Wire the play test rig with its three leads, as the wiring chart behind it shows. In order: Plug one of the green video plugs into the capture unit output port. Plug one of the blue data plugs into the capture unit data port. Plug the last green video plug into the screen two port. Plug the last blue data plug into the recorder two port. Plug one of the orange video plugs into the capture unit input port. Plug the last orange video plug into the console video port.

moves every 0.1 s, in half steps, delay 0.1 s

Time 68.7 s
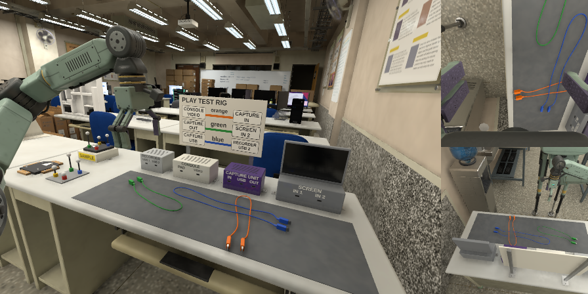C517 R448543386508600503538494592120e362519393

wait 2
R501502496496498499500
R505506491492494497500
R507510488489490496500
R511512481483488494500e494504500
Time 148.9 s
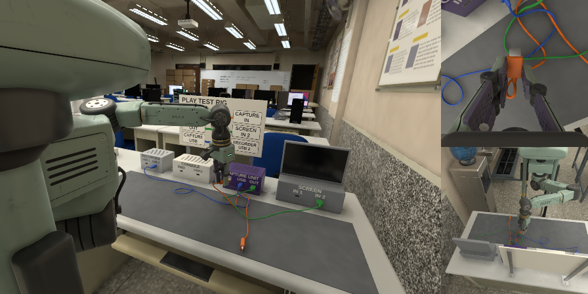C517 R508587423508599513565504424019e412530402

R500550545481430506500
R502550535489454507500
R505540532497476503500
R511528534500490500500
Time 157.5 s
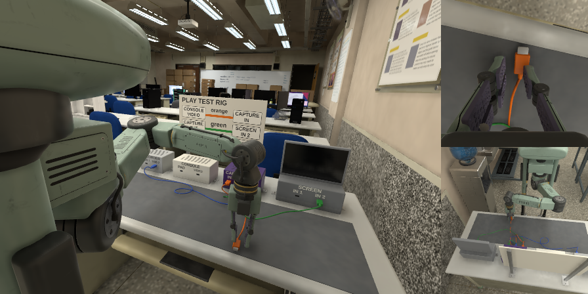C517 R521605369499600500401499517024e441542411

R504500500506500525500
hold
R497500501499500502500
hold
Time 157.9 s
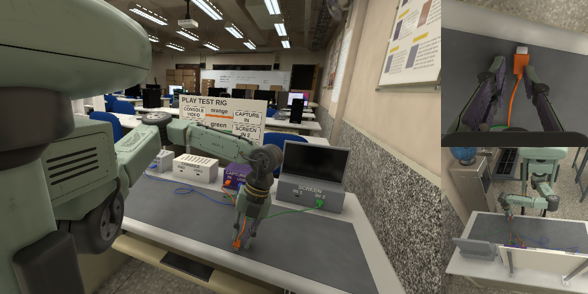C517 R521605369483599503403483517024e453538410

R501500498500500500500
hold
R500500500500502500500
R497504501501510513500
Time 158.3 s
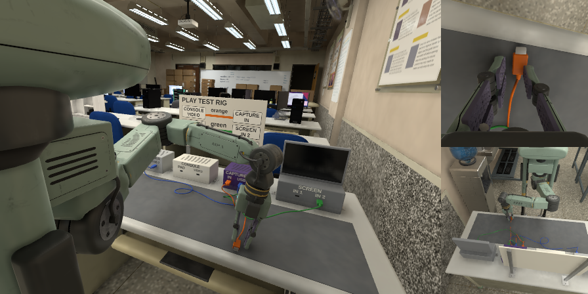C517 R521605369483598503403482517024e453538410

R493506502505518527500
R490504503502518522500
R488502504499512508500
R490504503
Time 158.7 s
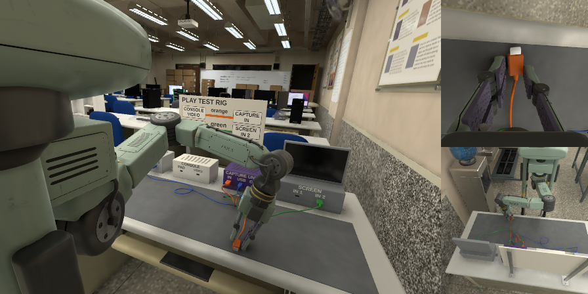C517 R520606369470595507409469527024e459538409

R496506500
hold
R498506499500500500496
R498506499499500497500
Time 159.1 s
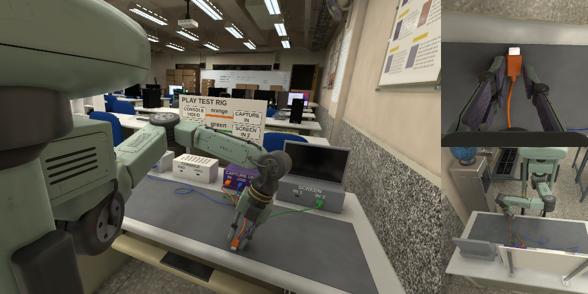C517 R519607369470595508409469528024e459539409

R497506501496500492500e478498502
R496506500494498481500
R496508500493498472500
R497510501492498469500
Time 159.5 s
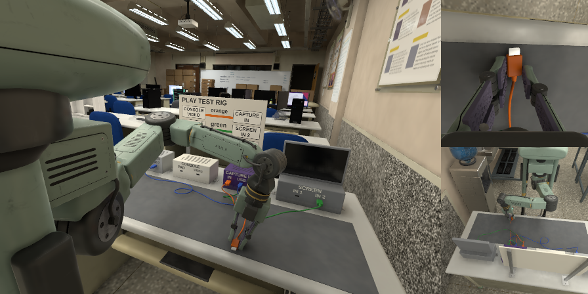C517 R518607369480598505406480528021e450540411

R497512501493498468500
R500510500494498476500
R500508500497498490490
R503506499
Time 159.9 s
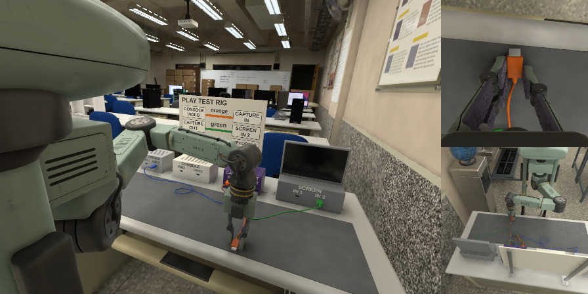C517 R518608370499600501404499528020e438545412

R503504499500498500500
R503498499
R503488499
R502472501e499482497
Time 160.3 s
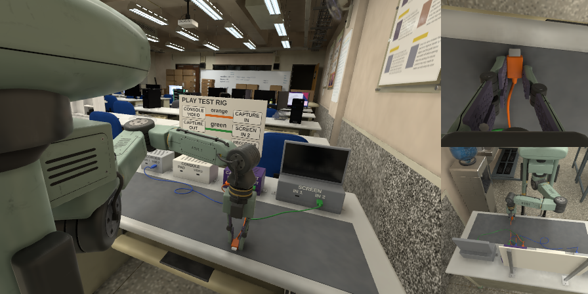C517 R518608369500600500404500528019e438545412

R500462500e498474495
R498472499
hold
hold
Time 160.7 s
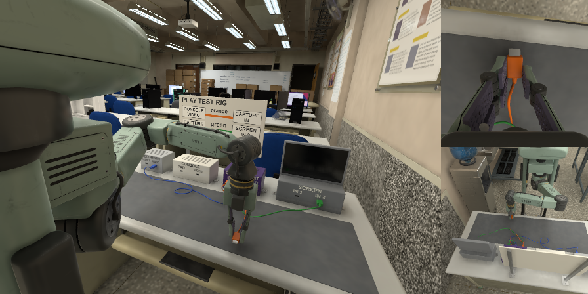C517 R518602369500600500404500527019e438541411

hold
hold
R502498501
R499494504500496500500
R492484516501484498500
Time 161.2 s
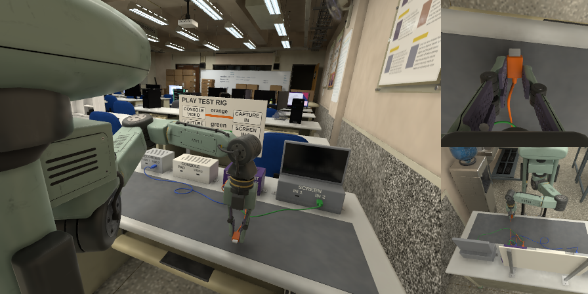C517 R518601369500600500404500527019e438541411

R484474532501466496500
R472468554503442492500
R460468575506420489500e413472476
R450476588508406484500e397472466
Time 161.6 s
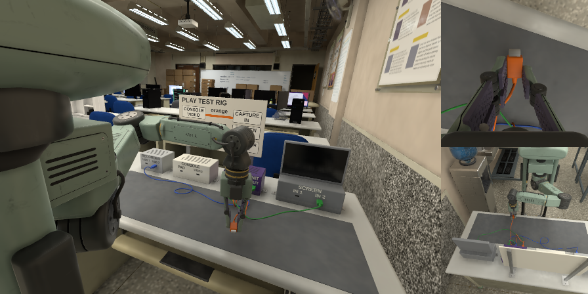C517 R515596376503600502400503502019e429539410

R448488594510400478500e396480459
R449496598512396474500e401490457
R449498598512398474500e413494457
R446500600507396475500e429500461
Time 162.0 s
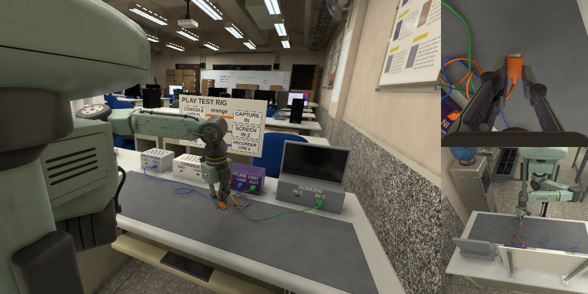C517 R504593397513598514427519435019e407535402

R446500595499398478500e448500468
R446500595492398482500e464498476
R448500594487400484500e478498485
R448500596481398487500e493498495
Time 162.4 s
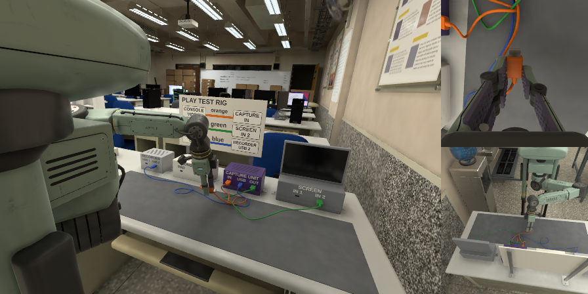C517 R492593418513596525498525403019e394535394

R446502593477398492500e505500504
R448504589474402495500e517500511
R451508586473406499500e525502518
R462520569478424501500e527508520
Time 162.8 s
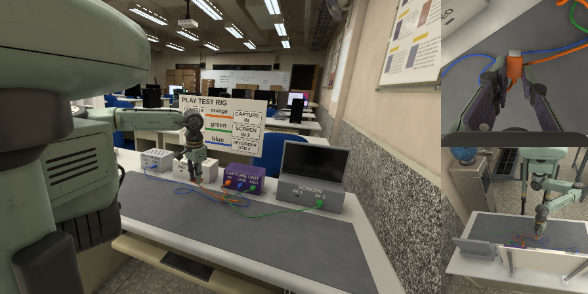C517 R481593439504599514568507427019e395535395

R473530550486444503500e522510516
R488528534495470502500
R500522523497490501500
R506512519500498500500
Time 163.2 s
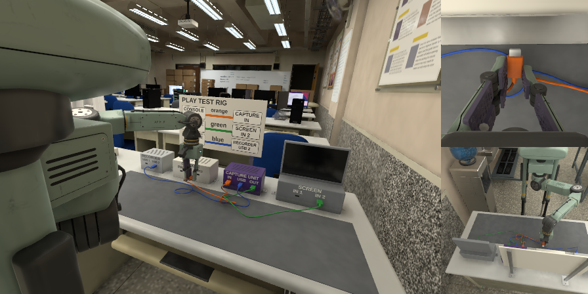C517 R474599451500600502593501462019e400537399

R508506518
R506502513
R504500508
hold
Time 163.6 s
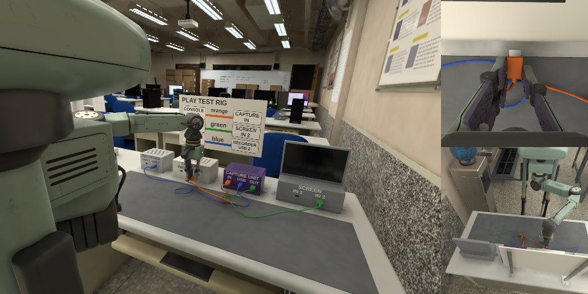C517 R476601455500600502593501463019e402539401

hold
hold
R502500507500498500500
R503500514
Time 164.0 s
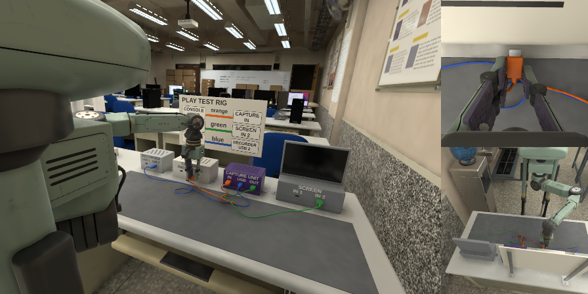C517 R476600455500600502593501463019e403539401

R506500513500498500500
R505500510
R503500510
R502500507
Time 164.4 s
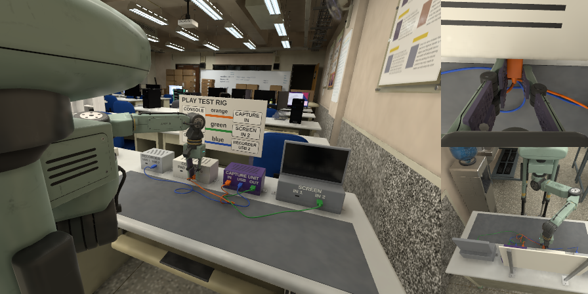C517 R477600458500600502594501465019e405540402

R504500508
R505500510
R506502513
R505502515501500498500
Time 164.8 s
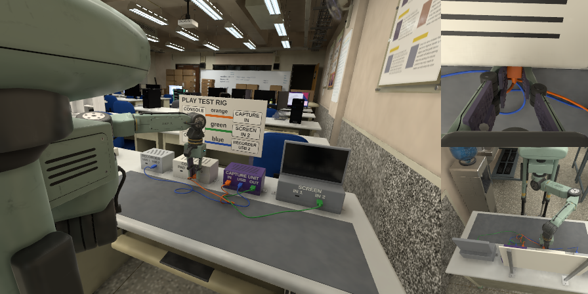C517 R478600460500600501594501465019e407540403

R506502517
R508502520e511496504
R505502515
hold
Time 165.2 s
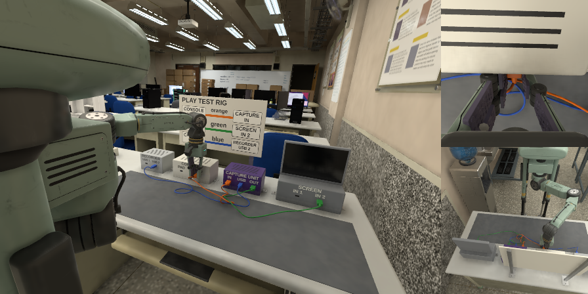C517 R478600461500600500593500464019e408540404

R505502510
R502502505
R501502503
R499502497
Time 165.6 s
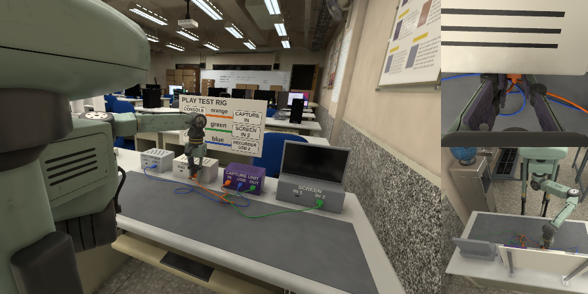C517 R478600461500600501594500465019e407540403

hold
hold
R501502498500500500513
hold
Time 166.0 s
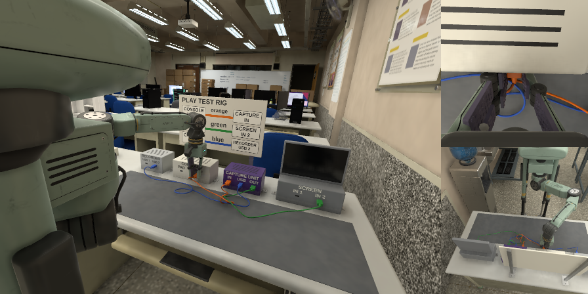C517 R478600461501600502594500465019e407540403

R500500500
hold
hold
R498496499
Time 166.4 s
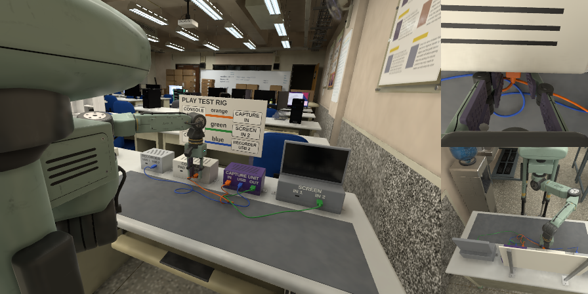C517 R478600461501600502594500465032e407540403

R497488497
R495474492
R494460487
R493452485504500500500e488468485
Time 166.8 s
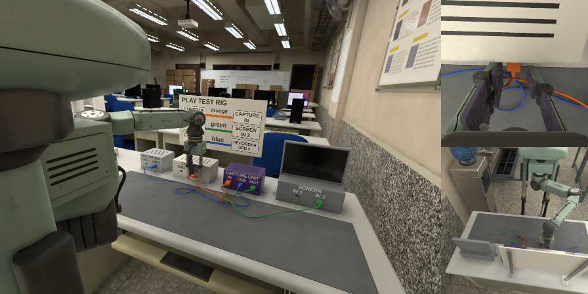C517 R477596459501600502594500465032e406538402

R493446478509500499540
R484436458516500497540
R475430435521500495540e429484450
R467432417521500495540e421492441
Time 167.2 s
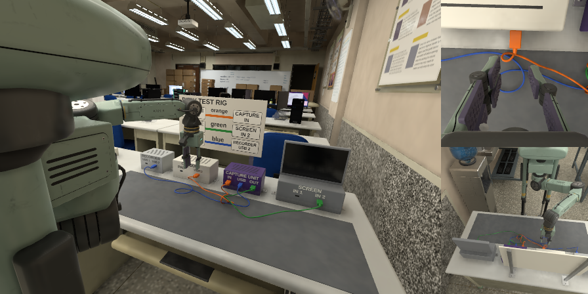C517 R474583452502599512594502465042e400531397

R464440408518500496540e423482431
R466454413516500497500e436480432
R471470428511500498500e451488443
R481488453505500498500
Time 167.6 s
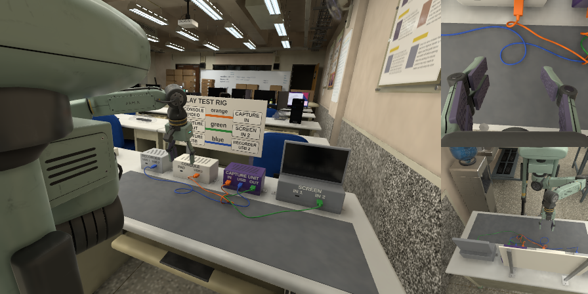C517 R467571433505596527594505465076e383527383

R491496478503500499500
hold
hold
hold
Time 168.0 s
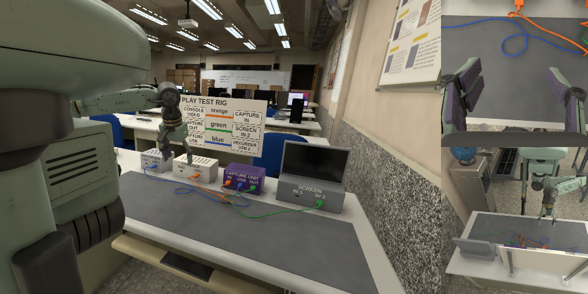C517 R465570429506595529594505466086e379527377

hold
hold
hold
hold
